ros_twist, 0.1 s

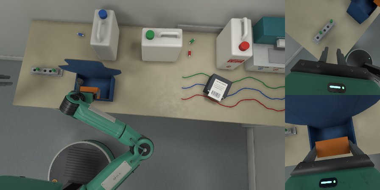R 617 -186 973, 48 1 -88, 5 -100 2, 99. L 616 240 1007, 28 -42 -87, -82 -57 1, 29. Base. Camera 454 -518 1883, 20 4 -98, 13 -99 -2

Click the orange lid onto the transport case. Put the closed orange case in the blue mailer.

right_twist: {linear: {x: 0.144, y: 0.028, z: -0.031}, angular: {x: 0.00, y: 0.00, z: 0.00}}
right_gripper: {position: 0.085}
left_twist: {linear: {x: 0.000, y: 0.000, z: 0.000}, angular: {x: 0.00, y: 0.00, z: 0.00}}
left_gripper: {position: 0.029}
cmd_vel: {linear: {x: 0.000, y: 0.000}, angular: {z: 0.00}}
